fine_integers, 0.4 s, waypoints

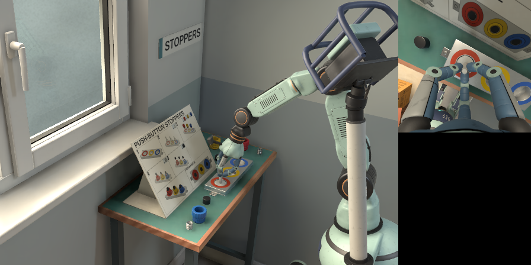R 450 73 67, 23 17 -96, 2 -99 -17, 8, tips 0 -12 146, 11 6 146, -10 6 146. Base. Camera -207 1464 997, 43 -78 -44, -86 -50 5
44958,7266,6746,-29486,50,-3519,841,0,-1231,14621,1109,616,14609,-1011,574,14582,0,0,0

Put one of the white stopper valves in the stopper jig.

44958,7266,6046,-29483,53,-3523,1128,0,-1449,14633,1335,775,14627,-1226,729,14592,-6,-39,0
